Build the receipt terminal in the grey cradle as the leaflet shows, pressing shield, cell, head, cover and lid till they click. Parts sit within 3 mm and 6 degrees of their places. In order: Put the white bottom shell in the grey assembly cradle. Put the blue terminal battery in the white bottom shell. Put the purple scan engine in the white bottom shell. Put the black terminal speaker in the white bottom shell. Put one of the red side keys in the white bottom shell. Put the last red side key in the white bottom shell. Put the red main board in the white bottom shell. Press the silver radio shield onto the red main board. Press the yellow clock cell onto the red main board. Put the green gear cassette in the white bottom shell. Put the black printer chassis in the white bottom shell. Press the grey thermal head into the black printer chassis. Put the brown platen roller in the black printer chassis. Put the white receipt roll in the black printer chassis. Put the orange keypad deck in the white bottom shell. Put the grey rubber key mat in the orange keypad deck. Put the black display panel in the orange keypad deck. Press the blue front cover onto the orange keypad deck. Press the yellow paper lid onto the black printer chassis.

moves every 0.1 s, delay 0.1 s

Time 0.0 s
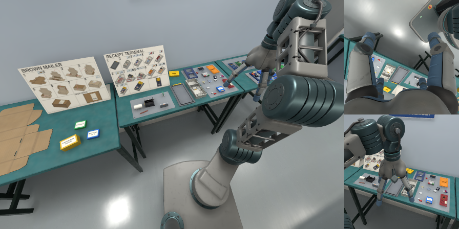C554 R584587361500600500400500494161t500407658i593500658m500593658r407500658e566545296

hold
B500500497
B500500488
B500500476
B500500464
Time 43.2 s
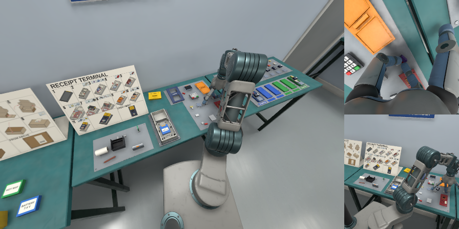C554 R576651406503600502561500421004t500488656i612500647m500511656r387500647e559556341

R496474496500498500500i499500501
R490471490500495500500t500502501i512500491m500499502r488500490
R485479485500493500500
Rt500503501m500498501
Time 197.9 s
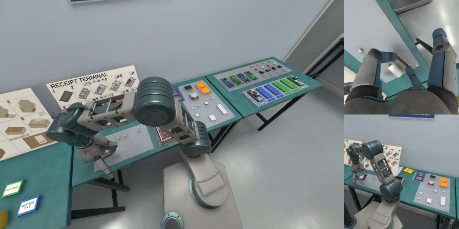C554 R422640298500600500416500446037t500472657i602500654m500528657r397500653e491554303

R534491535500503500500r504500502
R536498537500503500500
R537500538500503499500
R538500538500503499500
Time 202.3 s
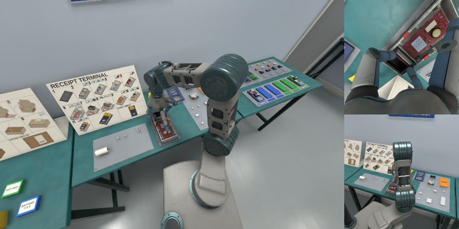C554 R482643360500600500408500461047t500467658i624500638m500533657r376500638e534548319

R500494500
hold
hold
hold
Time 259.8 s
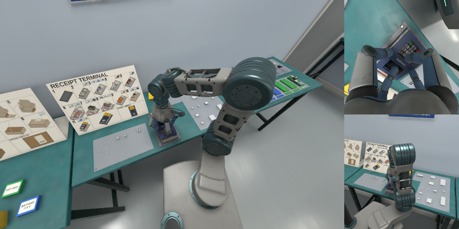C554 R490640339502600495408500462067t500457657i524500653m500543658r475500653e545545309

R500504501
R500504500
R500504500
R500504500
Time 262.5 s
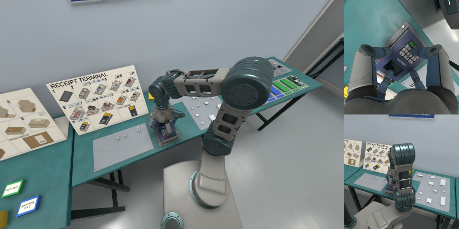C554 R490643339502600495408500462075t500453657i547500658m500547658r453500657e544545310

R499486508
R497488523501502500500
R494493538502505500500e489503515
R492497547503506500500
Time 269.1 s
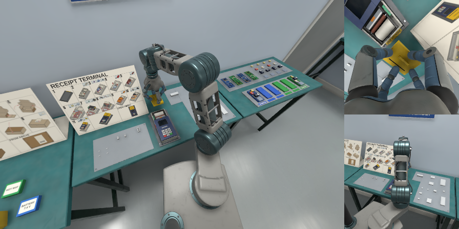C554 R475635386501600501463499593067t500457657i534500656m500543658r478500652e521553332

R505500479499533500500
R505500479499533499500
R506499478498533499500
R506499478498533499500
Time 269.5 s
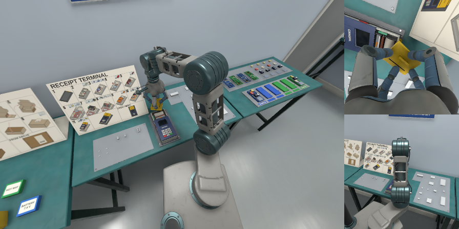C554 R477635376501600499511501599067t500457657i534500656m500543658r478500652e524550326

R506500479498533499500e509496490
R505500479499533498500e509497490
R506500480499533498500
R505500480499532498500
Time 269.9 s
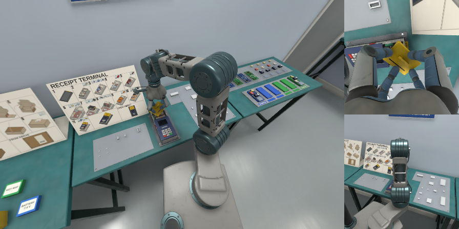C554 R480635367502600497557502582067t500457657i534500656m500543658r478500652e528548321

R504500483498531498500
R500500492499528498500
R497501501499522498500
R496504506499513499500
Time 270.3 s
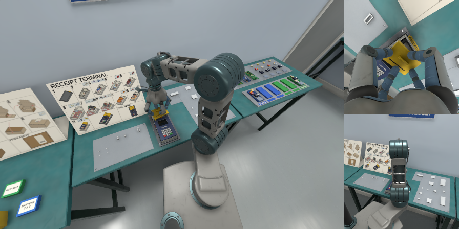C554 R481635360503600494587501549067t500457657i534500656m500543658r478500652e529546317

R497508507
R498506505
R499502503
hold
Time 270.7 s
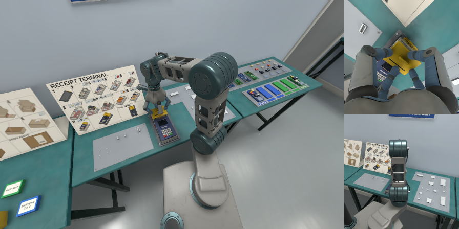C554 R480637362503600493592500538067t500457657i534500656m500543658r478500652e526547319

hold
hold
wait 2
R500501500501500500500
R501502500503500501500
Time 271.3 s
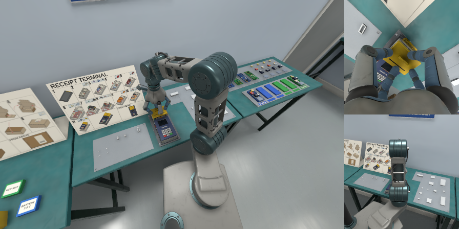C554 R480637363503600493592500539067t500457657i534500656m500543658r478500652e526547320

R501504499
R501504499
R500505500
R500504500
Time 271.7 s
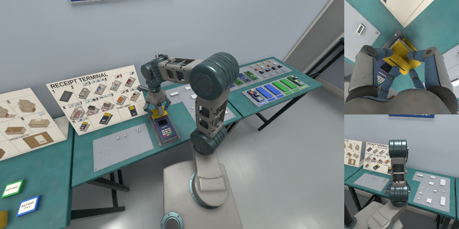C554 R480639363502600496592500539067t500457657i534500656m500543658r478500652e527547319

R500504499
R500505499
hold
R500501500
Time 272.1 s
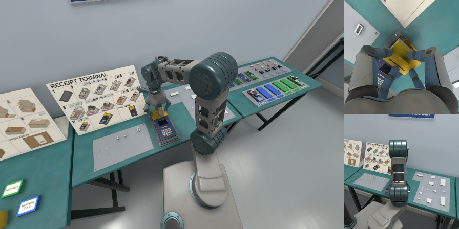C554 R480641362502600496592500539067t500457657i534500656m500543658r478500652e526547319

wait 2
R500502500
R500504500
R500506500
R500507500
R501509500
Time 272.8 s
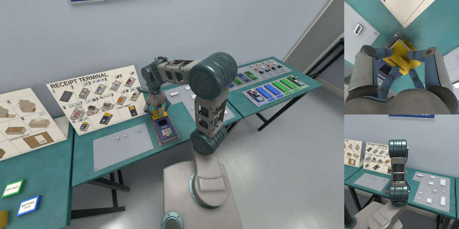C554 R480641363502600496592500539067t500457657i534500656m500543658r478500652e526547319

R500510500
hold
hold
R500504500
R501500500i487500495r501500500
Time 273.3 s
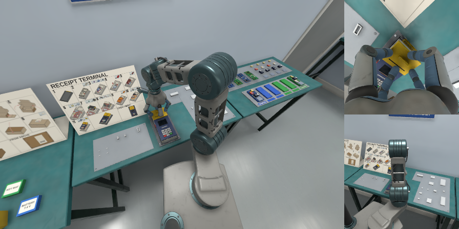C554 R480641363502600497592500539067t500457657i533500656m500543657r478500652e526547320

R501499500t500509498i493500497m500485496r495500502
Rt500502500i504500501m500496499r483500505
Rt500497500i512500501m500503500r476500505
Rt500496501i514500502m500505501r480500504
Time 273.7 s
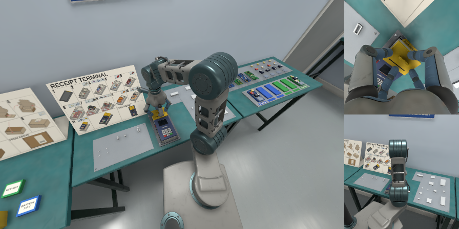C554 R480641363502600496592500539067t500457657i534500656m500543657r473500654e526547319

Ri515500501m500505500
Ri506500501m500503500
Ri501500500m500501500
hold
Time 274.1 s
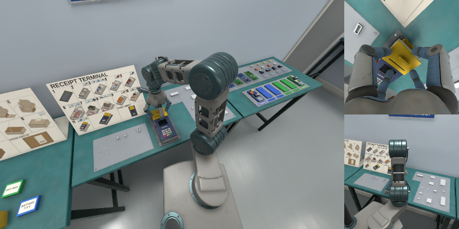C554 R480641363502600496592500539075t500453658i548500657m500547658r454500658e526547319

hold
R499492500
R500482500t500499500i501500500m500501500r499500500
R503471498
R508465495t500495500i505500500m500505500r494500500
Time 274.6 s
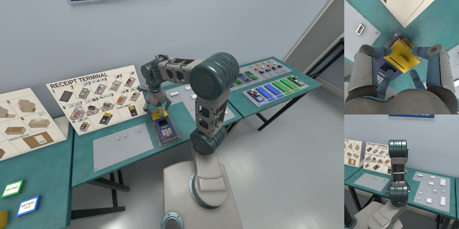C554 R480637363502600496592500539076t500453658i548500657m500547658r453500658e527547318

R519466488501500500500
R530472481t500495500i504500500m500505500
R538477477501500500500t500493500i507500500m500507500r493500500
R540481475501500500500t500495500i505500500r495500500
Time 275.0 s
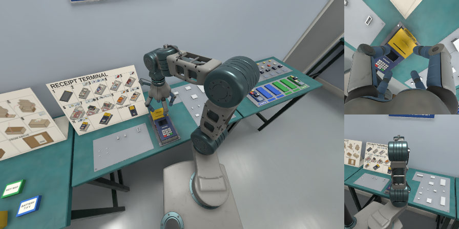C554 R488623358501600497592500539085t500448658i552500657m500552658r448500658e537545309

R542483474t500491500i510500500m500510500r490500500e543505470
R541484474500500500500t500495500i506500500m500506500r494500500
R538486476500500500500t500491500i510500500m500510500r490500500
R533487479500500500500t500495500i506500500m500506500r494500500
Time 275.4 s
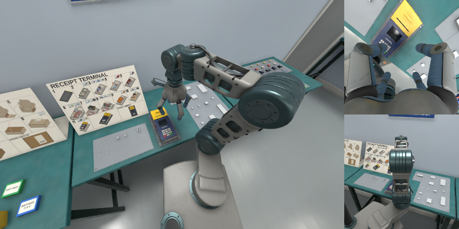C554 R503616349500600499592500539101t500440658i560500657m500560658r440500658e555547296

R525490485500500500500t500493500i507500500m500507500r493500500
R517494490
R507498495
hold
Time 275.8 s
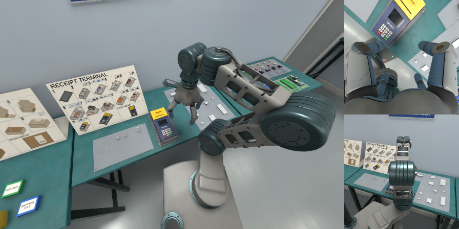C554 R515611341499600501592501538117t500432658i568500657m500568658r432500658e565551287

R500500500
hold
hold
hold
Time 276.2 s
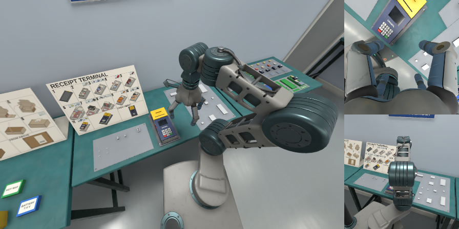C554 R517611340500600500592500539120t500430658i569500657m500569658r431500658e565551287

hold
hold
hold
hold
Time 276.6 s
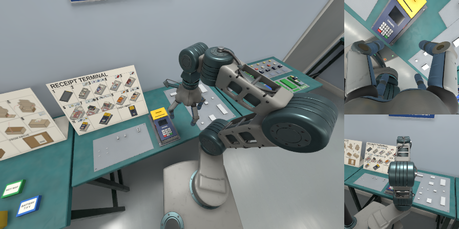C554 R517611340500600500592500539120t500430658i569500657m500569658r431500658e565551287

hold
hold
hold
hold
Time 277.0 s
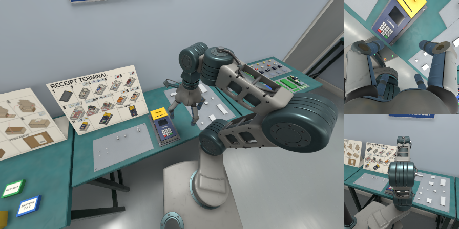C554 R517611340500600500592500539120t500430658i569500657m500569658r431500658e565551287

done
